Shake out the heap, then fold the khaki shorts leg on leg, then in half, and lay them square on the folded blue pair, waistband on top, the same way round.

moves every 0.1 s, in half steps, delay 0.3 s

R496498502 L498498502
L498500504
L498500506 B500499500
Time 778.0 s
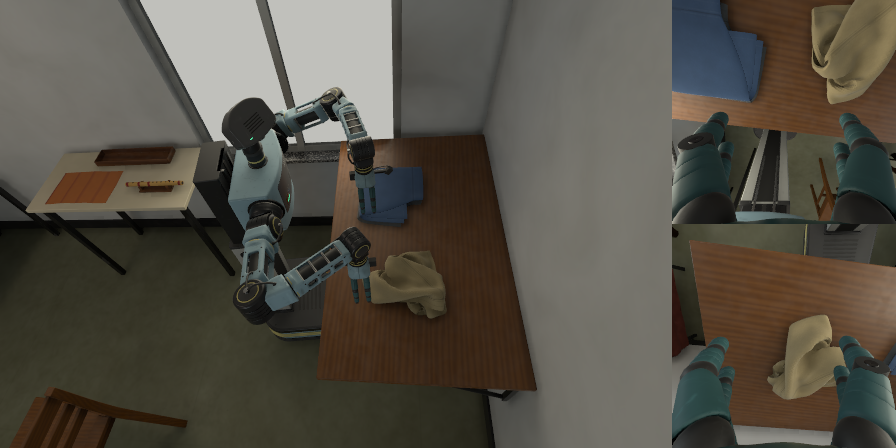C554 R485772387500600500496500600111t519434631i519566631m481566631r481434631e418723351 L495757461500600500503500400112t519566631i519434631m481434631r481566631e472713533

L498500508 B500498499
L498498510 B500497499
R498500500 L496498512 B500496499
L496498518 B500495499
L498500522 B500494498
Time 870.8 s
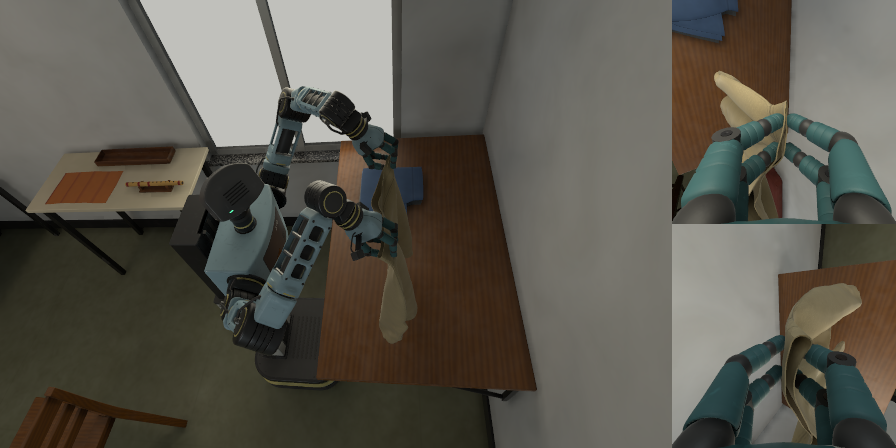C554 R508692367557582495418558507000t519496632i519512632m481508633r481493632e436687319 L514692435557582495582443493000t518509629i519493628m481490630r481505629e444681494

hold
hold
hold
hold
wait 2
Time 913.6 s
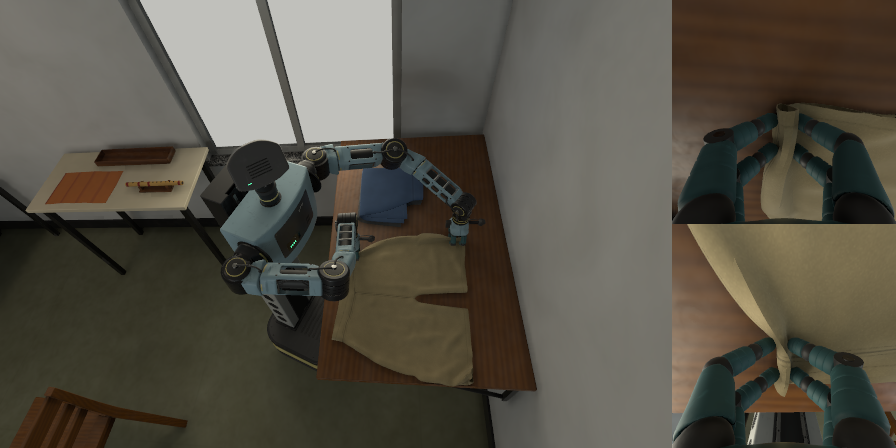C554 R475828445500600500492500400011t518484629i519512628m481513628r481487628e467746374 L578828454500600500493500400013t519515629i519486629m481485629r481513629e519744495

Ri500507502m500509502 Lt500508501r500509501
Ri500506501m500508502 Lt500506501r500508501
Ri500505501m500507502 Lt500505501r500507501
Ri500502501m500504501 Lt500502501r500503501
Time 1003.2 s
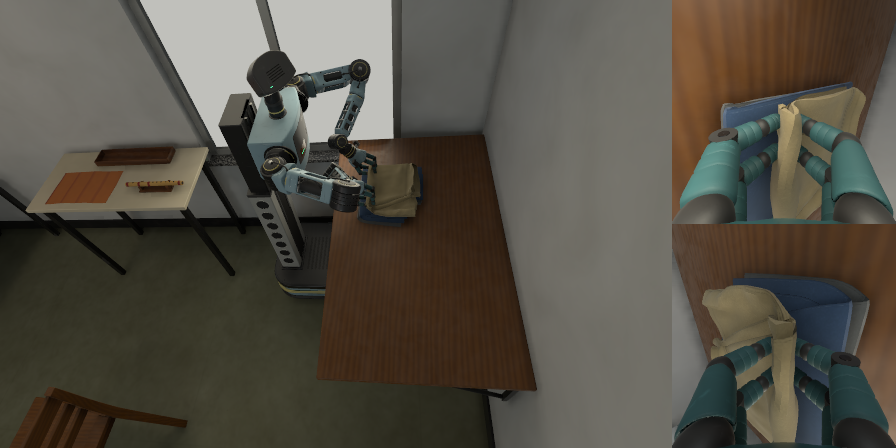C554 R496818503561579494422562508007t519487629i519510629m481511629r481488630e477735444 L500818548562579494578438493006t518513630i519492628m481491628r481513630e494737611

R496500500
hold
hold
hold
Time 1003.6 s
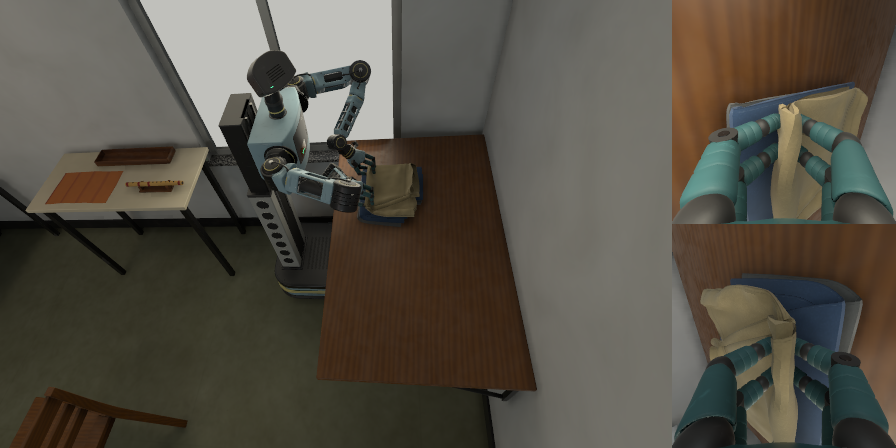C554 R495818503561579494422562508007t519487629i519510629m481511629r481488630e477735444 L499818548562579494578438492006t518513630i519492628m481491628r481513630e494737611

hold
Rt499518491i500475485m500474485r500527484 Lt500481491i500523486m500524486r500471483
R498498500t499510497i500487494m500486494r500515493 Lt500490496i500511495m500512495r500483492
R498496500t500497501i500504501m500504501r500497500 L498498500t500503501i500494502m500494502r500501500
R498494500t500493502i500510502m500509502r500491501 L498496500t500507501i500488503m500488503r500508501
R498494500t500490501i500513502m500513501r500488501 L498494500t500511501i500485503m500485502r500512501
R498494500t500491501i500512501m500512501r500489501 Lt500509501i500486502m500486502r500511501
R498494500t500493500i500509500m500510500 L498494502t500508500i500486501m500488501r500508500
Rt500497500i500508500m500508500 L498496500t500503500i500487500m500490500r500504500
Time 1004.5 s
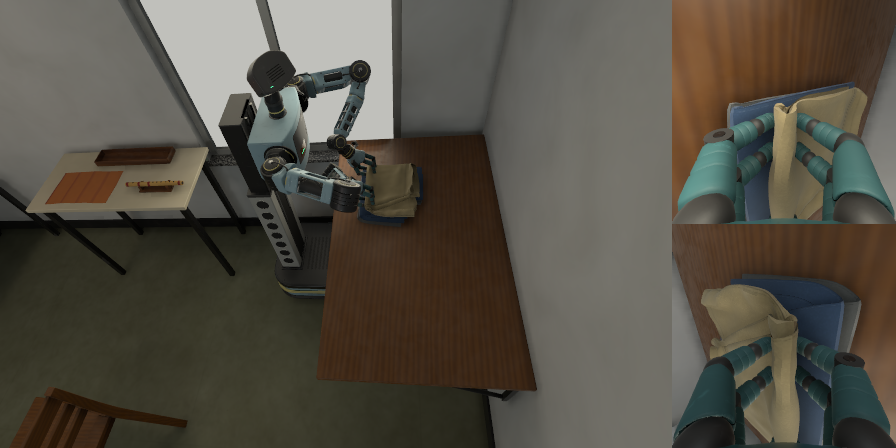C554 R495818503561579494422562508023t518480631i519519631m481519631r481480631e477735444 L499818548562578494578438493023t518521631i519482630m481482631r481520631e494737611

R500496502t500496500i500509500m500509500r500496500 L498496500t500503500i500486500m500488500r500504500
R498494502m500509501e502490504 L498496500i500487500m500489500
R498494500t500495500i500510501m500511501r500495500 L498496500t500504500i500485500m500487500r500505500e500494498
R498494500m500510501 L498496500i500486500e500492496
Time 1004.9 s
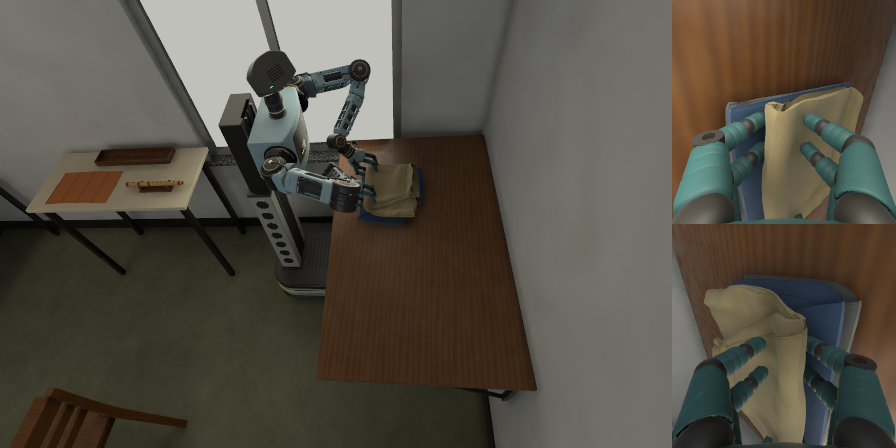C554 R495817503562579494422562508038t518473631i519528631m481527630r481473631e477734443 L499817548562578494578438493039t518528631i519473630m481473630r481527631e494737611

Rt500495500i500510500m500511500r500495500 Lt500505500i500485500m500487500r500505500
R498496500m500510500r500496500 L496498500i500486500m500488500
R500496500t500495500i500510499m500512499r500494500 L496498500t500506500i500484500m500486500r500505500
R500496500 L496496502t500504500i500485500m500487500r500504500
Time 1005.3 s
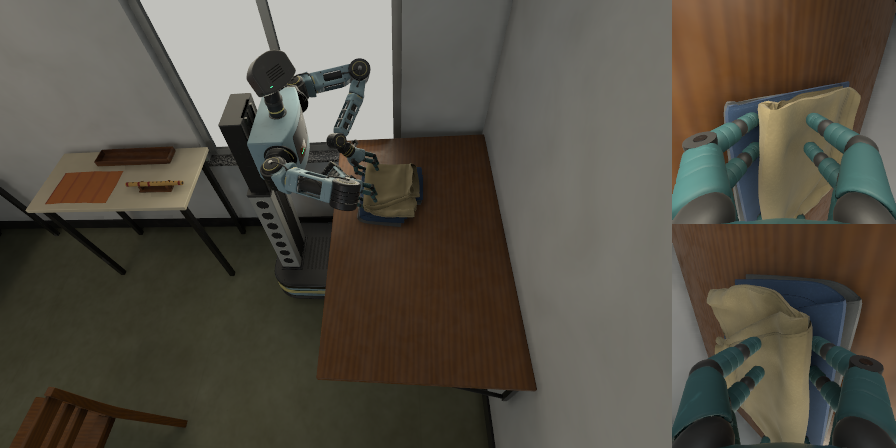C554 R495816503561579494422562508049t518468631i519534631m481534631r481469631e477733444 L500816548562578494578438493049t518531631i519466630m481467630r481531631e494736611

R498496502t500495500i500509499m500512499r500494500 Lt500505500i500483500m500485500r500506500
R498496502i500508500 L498498500
R498494502t500495500i500509500m500511500r500494500 L498498500t500505500i500483499m500485499r500506500
Rr500496500 Li500484498m500486499
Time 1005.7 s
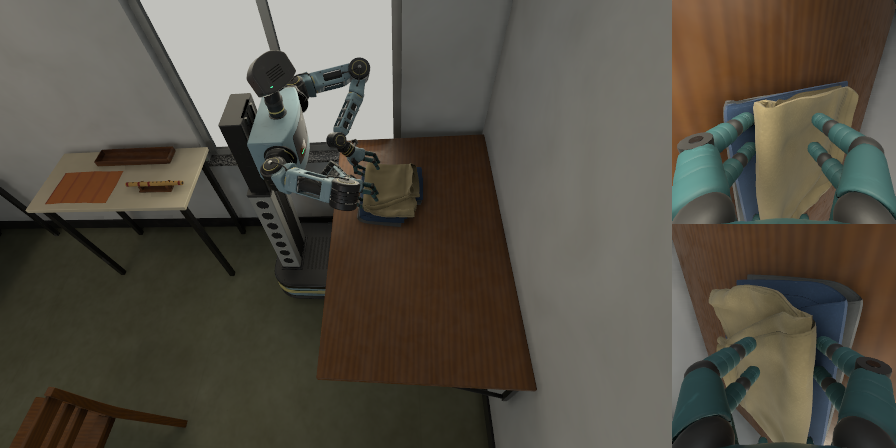C554 R495815503561579494422562508063t518462631i519542630m481542630r481463631e477732443 L499815548562578494578438492062t518538631i519460631m481460630r481537631e494735611

R498496500t500495500i500508500m500511500r500494500 L496500500t500506500i500482497m500484498r500506500
R498496500t500496500m500509499r500496500 L496500502i500483498
R498496500i500504500 L496500502
Ri500502500m500505499
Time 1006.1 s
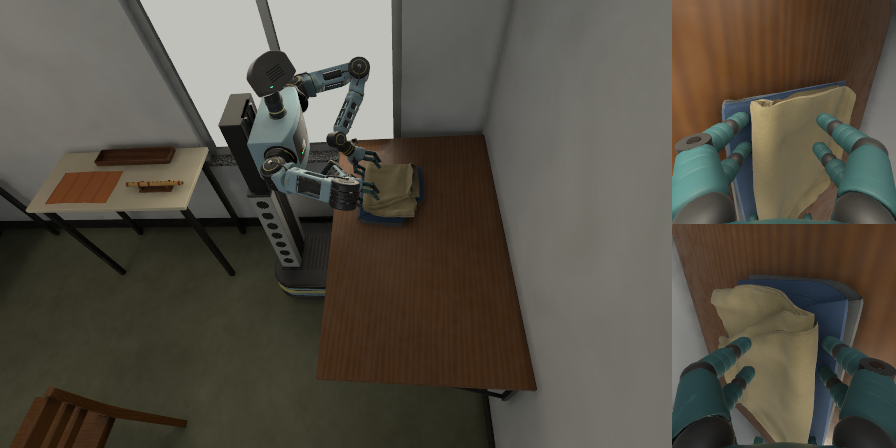C554 R495814504561579494422562508075t518457631i519549631m481548631r481457631e477732443 L500814548562579494578438492073t518543631i519454631m481454631r481543631e494734612

Ri500499500m500503500 Li500488498m500490499
Rm500501500 Li500489498m500492499
Ri500496500m500500501 L496504502500500500500m500493500
Ri500495501m500499501 Li500491499m500494500
Rm500498501
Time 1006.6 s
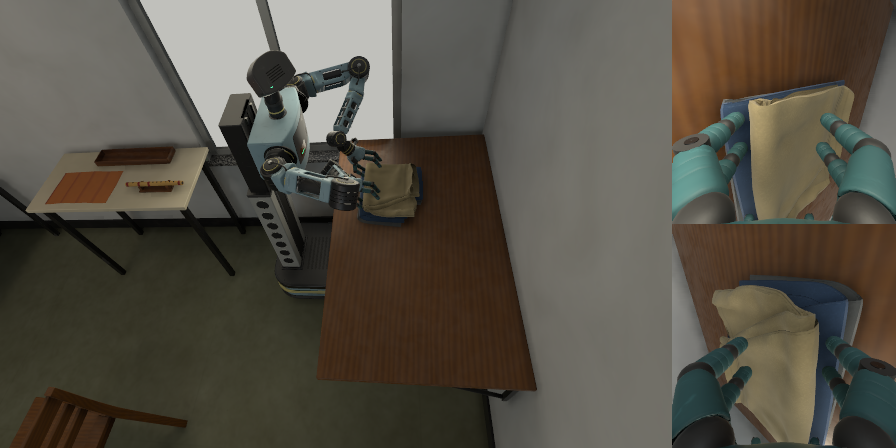C554 R495814503561579494422562508079t518455631i519551631m481552630r481455631e476732443 L500813548561579494578438492079t518546631i519451631m481450631r481545631e493734612

Ri500497500m500497500 Li500493499m500495500
Rm500496500 Lm500496499
R498496500m500496500 L498500502500500500500i500494499
R498488502500500502500m500497500 L496494502i500495499m500497499
R496480502 L494486502500500502500
